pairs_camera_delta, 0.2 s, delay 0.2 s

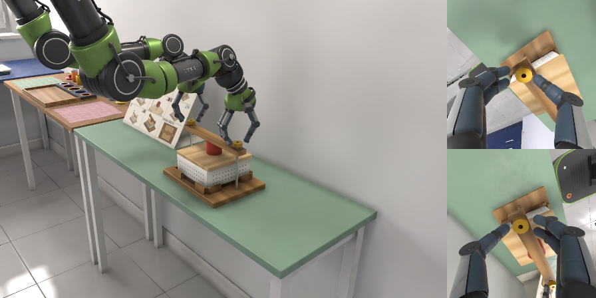R 42 -31 1197, -5 93 37, -95 7 -32, 38, tips 0 -28 145, 12 27 147, -12 27 147. L -112 -107 1375, -6 92 38, 100 6 0, 38, tips 0 28 146, 12 -27 147, -12 -27 147. Base. Camera 631, 1 -92 -39

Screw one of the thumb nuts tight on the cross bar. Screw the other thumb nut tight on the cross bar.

R: position x=+1 y=+8 z=+5 rotation rx=+1.3 ry=-15.2 rz=-7.0 grip=+1 thumb thumb_x=+0 thumb_y=+0 thumb_z=+0 index index_x=+0 index_y=+0 index_z=+0 middle middle_x=+0 middle_y=+0 middle_z=+0 | L: position x=+3 y=+8 z=+4 rotation rx=+0.7 ry=-14.9 rz=-7.1 grip=+1 thumb thumb_x=+0 thumb_y=+1 thumb_z=+0 index index_x=+0 index_y=+0 index_z=+0 middle middle_x=+0 middle_y=+0 middle_z=+0 | base forward=+0 left=+0 turn_left=+0.0
